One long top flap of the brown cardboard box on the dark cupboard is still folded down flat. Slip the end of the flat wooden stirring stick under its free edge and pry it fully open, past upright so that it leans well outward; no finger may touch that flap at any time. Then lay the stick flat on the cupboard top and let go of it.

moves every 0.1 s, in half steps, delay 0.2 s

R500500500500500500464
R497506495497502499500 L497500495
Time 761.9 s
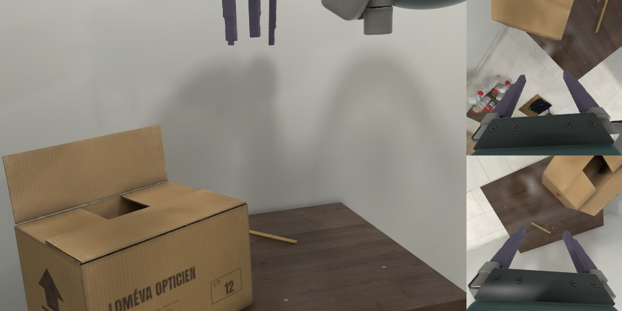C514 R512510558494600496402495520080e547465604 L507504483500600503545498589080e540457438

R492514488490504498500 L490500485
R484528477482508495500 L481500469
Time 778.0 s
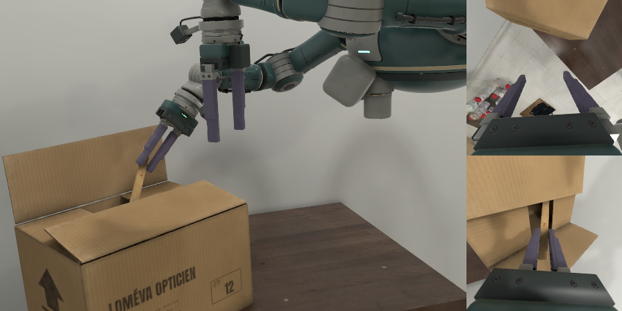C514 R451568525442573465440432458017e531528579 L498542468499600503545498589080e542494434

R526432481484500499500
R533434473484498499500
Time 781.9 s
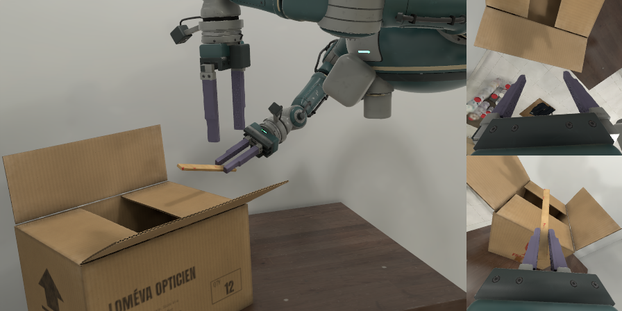C514 R492576544424531443435457563017e571524605 L498542468499600503545498589080e542494434

R532528569481538494500
R534532566483538493500
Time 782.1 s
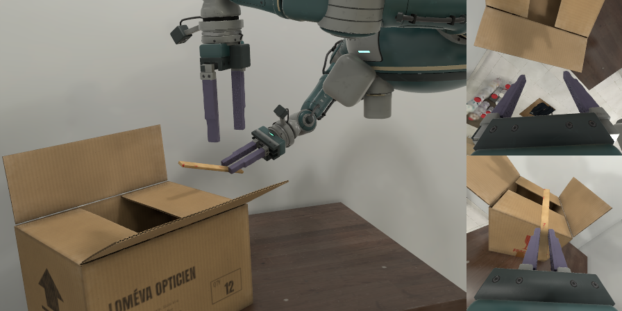C514 R494579551419529450442464573017e576524605 L498542468499600503545498589080e542494434

R533534564485538492500
R532538562485540492500
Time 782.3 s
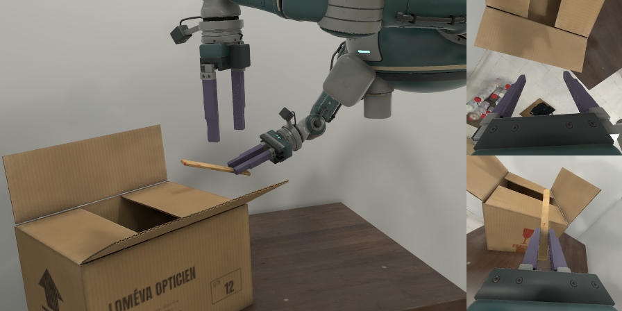C514 R498581558413528459451470582017e580524605 L498542468499600503545498589080e542494434

R532540560485540492500
R532546556487540491500
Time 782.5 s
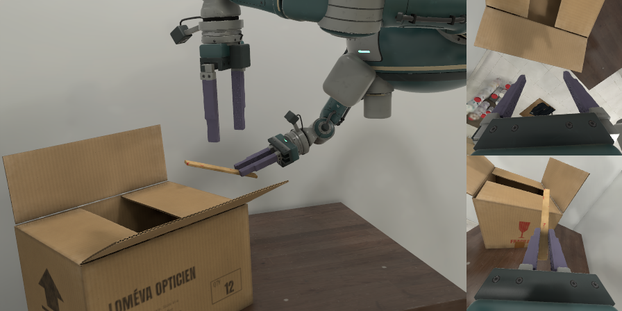C514 R500584562411529466458474587017e585525603 L498542468499600503545498589080e542494434

R533550553486538489500
R532556551488538488500
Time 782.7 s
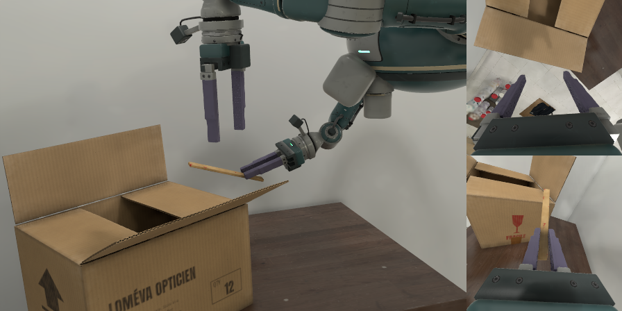C514 R504589570407530479473481594017e590527601 L498542468499600503545498589080e542494434

R531560550488538488500
R530564548489540487500
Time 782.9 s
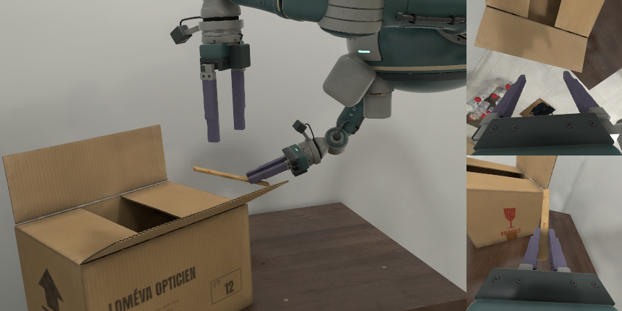C514 R507594575406533490484487598017e593530598 L498542468499600503545498589080e542494434

R529568546489540486500
R527572542489538486500
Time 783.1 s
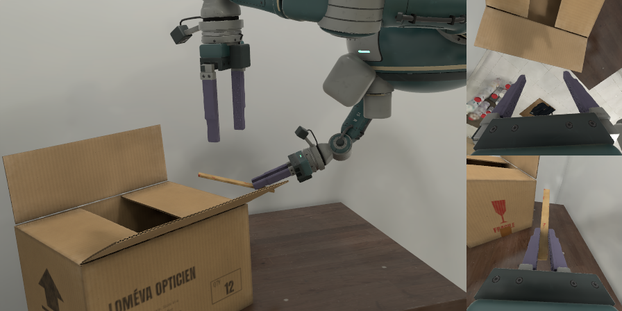C514 R510600580407536500497491600017e596533595 L498542468499600503545498589080e542494434

R529576541489538486500
R530576539490538485500
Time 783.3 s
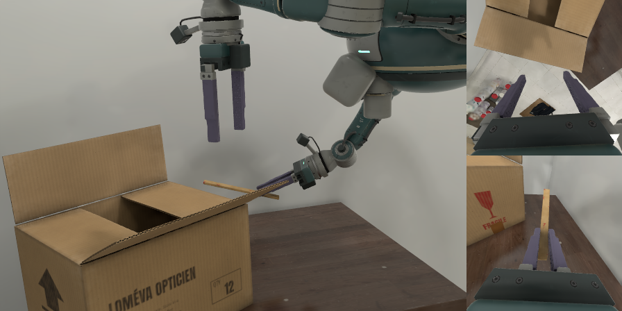C514 R513606584409540511509495599017e598536591 L498542468499600502545498589080e542494434

R530576539489540483500
R529576537489540483500
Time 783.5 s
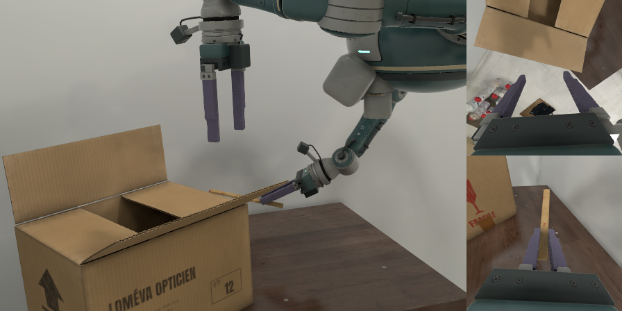C514 R516613588413545520522498598017e598540587 L498542468499600502545498589080e542494434

R529578537489540483500
R530580534490538485500
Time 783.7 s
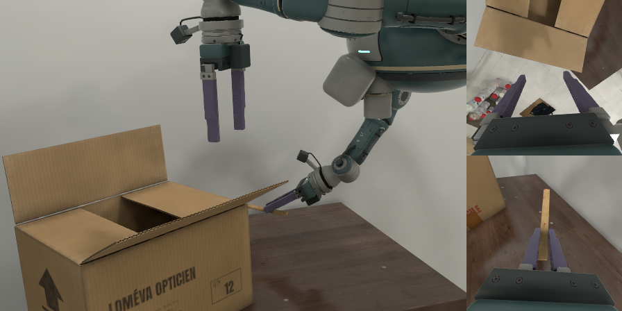C514 R518621591419550530534499594017e597544582 L498542468499600502545498589080e542494434

R528576531490536485500
R524564522494528487500
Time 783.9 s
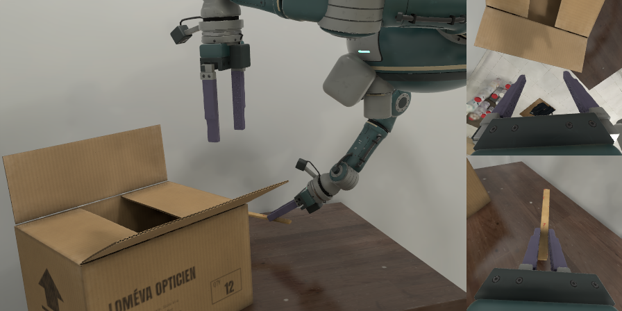C514 R521628595426555538546501589017e595547578 L498542468499600502545498589080e542494434

R515548513496516491500
R507536505498508496500
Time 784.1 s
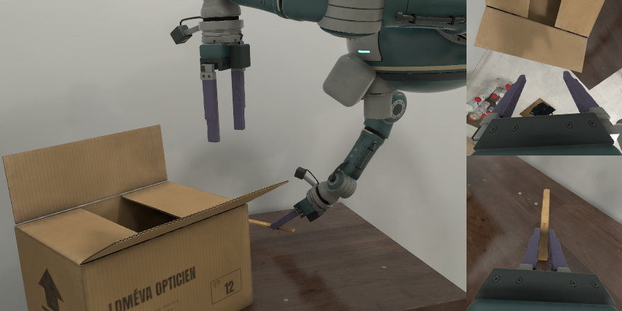C514 R524635598433560544556501583017e592550574 L498542468499600502545498589080e542494434

R502530504
R500522500
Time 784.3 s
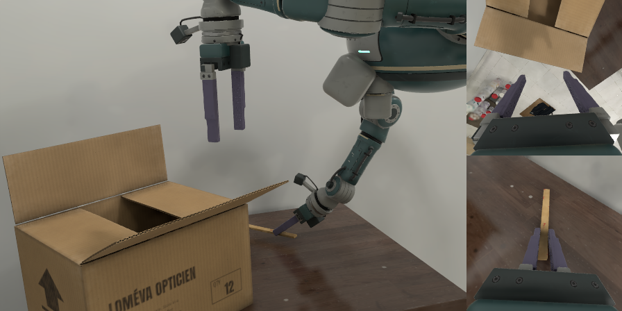C514 R525640599437562547560500580017e588552571 L498542468499600502545498589080e542494434

R500514500
hold
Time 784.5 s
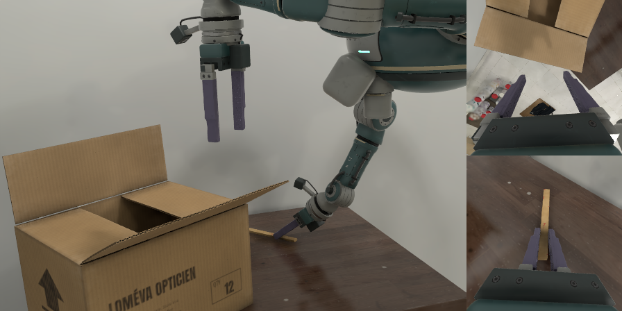C514 R525642599437562547560500580017e584554570 L498542468499600502545498589080e542494434

hold
hold
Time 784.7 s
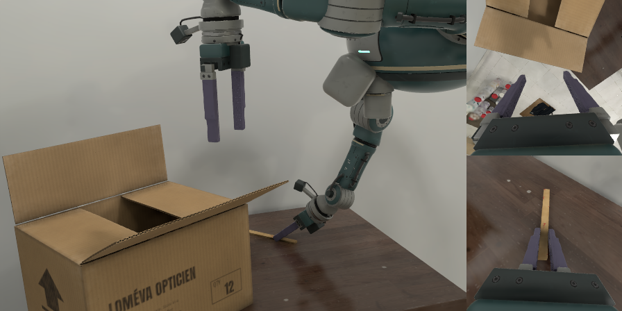C514 R525644599437562547560500580017e582554569 L498542468499600503545498589080e542494434

R500500500499500498523
hold
hold
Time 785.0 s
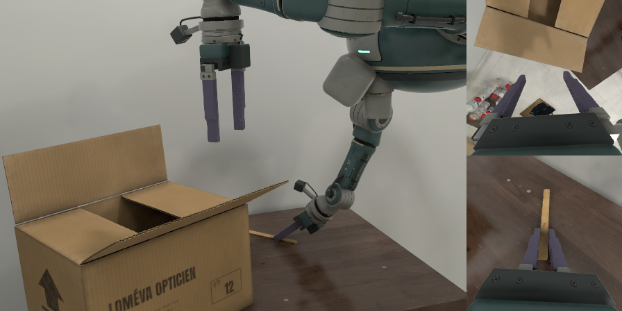C514 R525644599437562547560500580017e582554569 L498542468499600503545498589080e542494434

R500502500500500500500
hold
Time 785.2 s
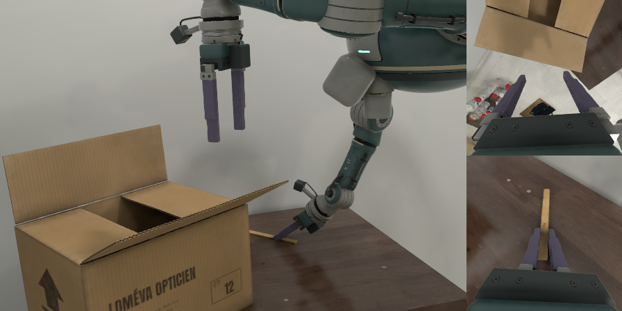C514 R525643599438562547560500580017e582554569 L498542468499600503545498589080e542494434

hold
hold
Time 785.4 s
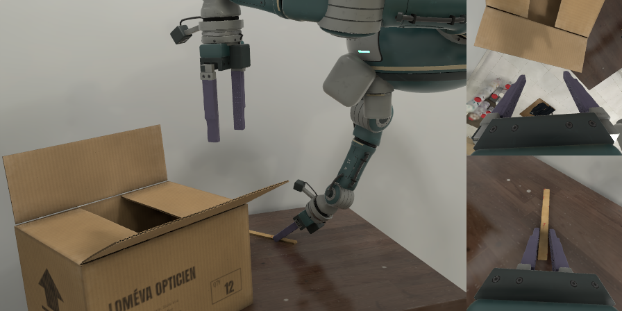C514 R525644599438562547560500580025e582554569 L498542468499600503545498589080e542494434

R502500504
R503494501500500500516
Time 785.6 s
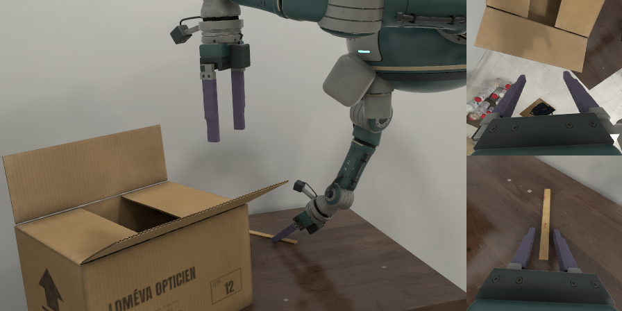C514 R525644598437562547560500580039e582554569 L498542468499600502545498589080e542494434

R505480497
R511458490
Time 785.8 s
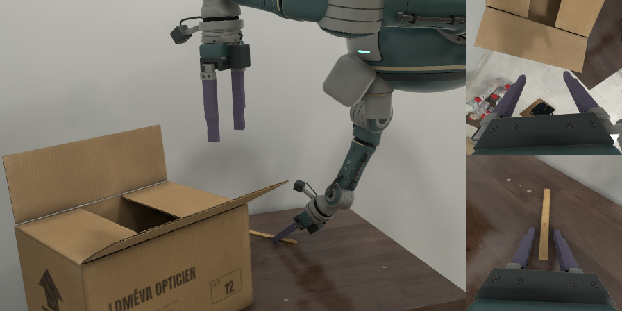C514 R525644599437562547560500580039e582554569 L498542468499600503545498589080e542494434

R518436487
R523422484
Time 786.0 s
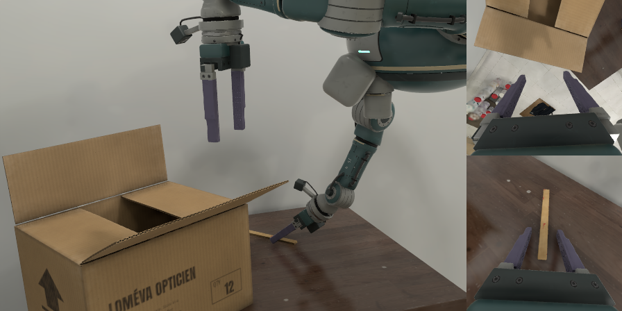C514 R525642599438562547560500580055e584554570 L498542468499600503545498589080e542494434

R524418481
R523430482
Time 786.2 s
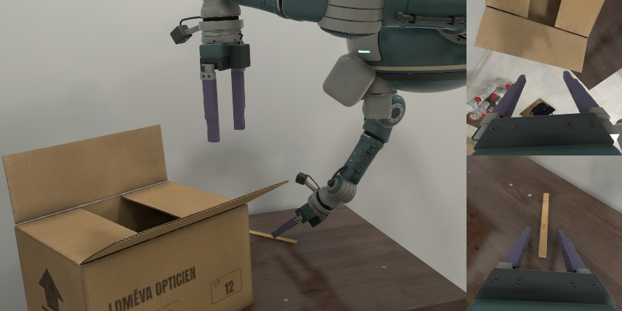C514 R527637597438562547561500580055e592551571 L498542468499600503545498589080e542494434

R517450485
R509470491
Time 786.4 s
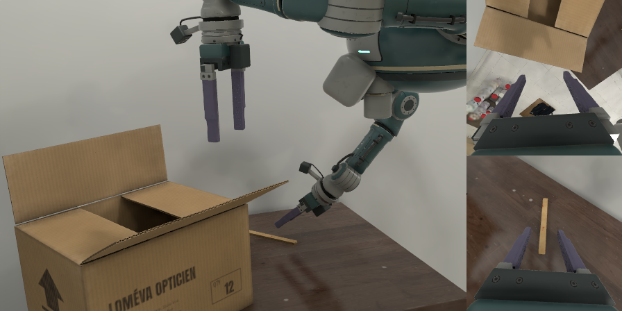C514 R530629596438563547561500580055e600547573 L498542468499600503545498589080e542494434

R505486496
hold
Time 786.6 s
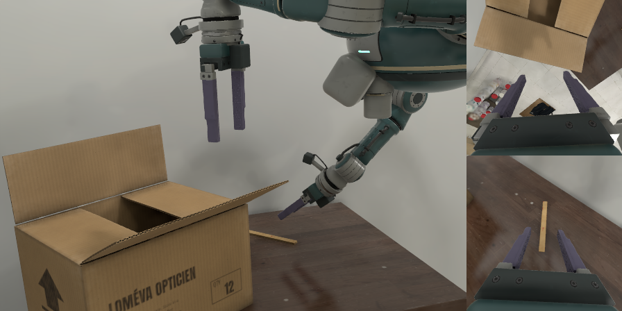C514 R532624594438563547560500580055e605544574 L498542468499600503545498589080e542494434

hold
hold
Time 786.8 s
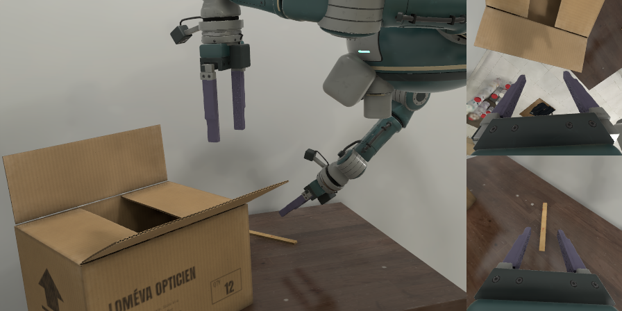C514 R532622594438562547560500580055e606543574 L498542468499600503545498589080e542494434

hold
hold
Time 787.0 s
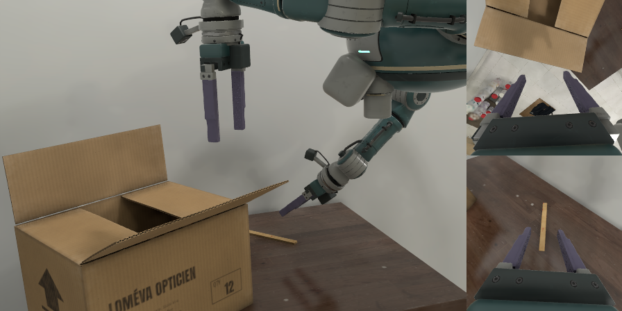C514 R532622593438562547560500580055e606543574 L498542468499600503545498589080e542494434

hold
hold
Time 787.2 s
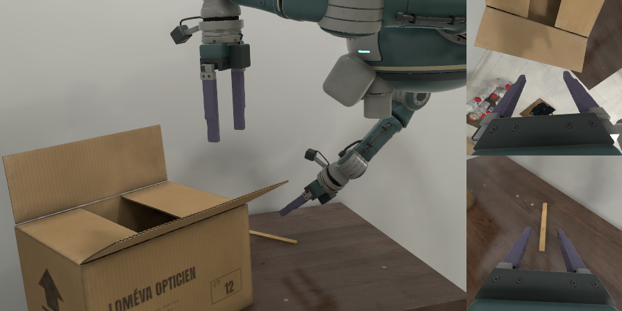C514 R532622593437562547560500580055e606543574 L498542468499600503545498589080e542494434

hold
hold
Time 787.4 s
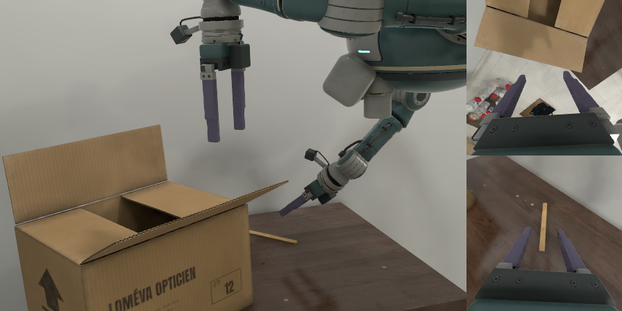C514 R532622593437562547560500580055e606543574 L498542468499600503545498589080e542494434

hold
hold
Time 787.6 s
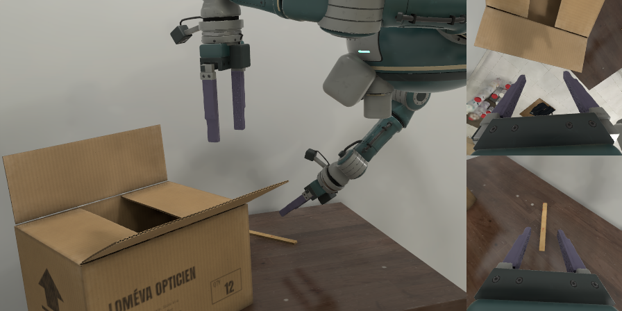C514 R532622593437562547560500580055e606543574 L498542468499600503545498589080e542494434

done
